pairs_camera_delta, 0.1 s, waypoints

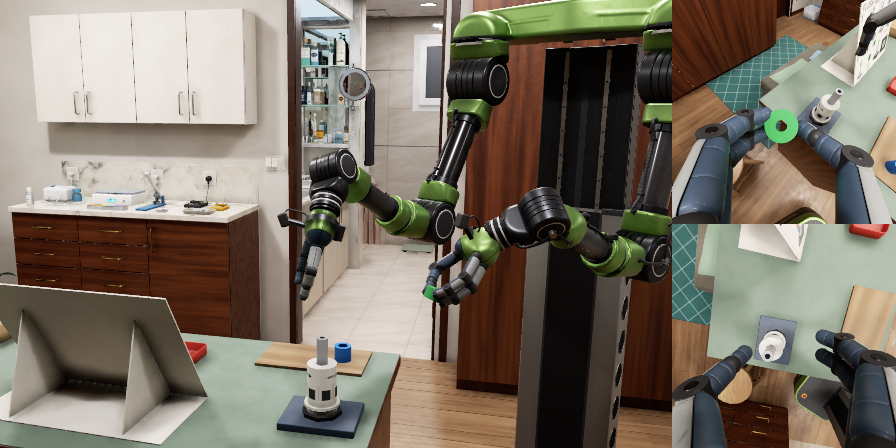R -61 118 1192, -27 95 17, -5 -19 98, 69, tips 0 -44 145, 12 42 146, -12 42 146. L 179 121 1094, -71 67 -23, -44 -17 88, 24, tips 0 20 144, 12 -21 146, -12 -21 147. Base. Camera 1399, 1 -98 -18

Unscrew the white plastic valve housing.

R: position x=+15 y=+30 z=-10 rotation rx=+4.1 ry=+11.1 rz=-5.1 grip=+1 thumb thumb_x=+0 thumb_y=+0 thumb_z=+0 index index_x=+0 index_y=+0 index_z=+0 middle middle_x=+0 middle_y=+0 middle_z=+0 | L: position x=+0 y=+0 z=+0 rotation rx=+0.3 ry=+0.0 rz=-1.0 grip=-15 thumb thumb_x=+0 thumb_y=-25 thumb_z=-11 index index_x=+0 index_y=+24 index_z=-10 middle middle_x=+0 middle_y=+24 middle_z=-10 | base forward=+0 left=+0 turn_left=+0.0
